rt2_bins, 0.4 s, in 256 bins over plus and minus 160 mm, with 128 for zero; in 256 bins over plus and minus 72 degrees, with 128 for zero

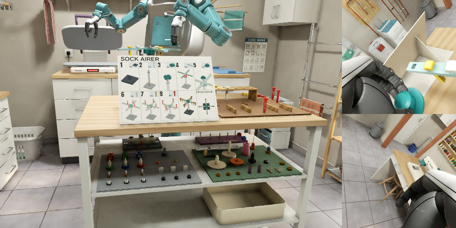R 377 -421 1234, 5 0 -100, 100 0 5, 27, tips 15 18 124, 15 76 125, 6 44 75. L 405 308 1204, 2 0 -100, -86 -50 -2, 25, tips 15 -27 124, 24 -67 125, 7 -68 125. Base. Camera 1550 1126 1208, -78 -57 -27, -59 80 2

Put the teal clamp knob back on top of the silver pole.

0 128 128 128 128 128 128 184 128 128 128 128 128 128 128 128 128 131 96 150 128 128 140 228 128 128 128 128 128 128 128 128 128 128 128 128
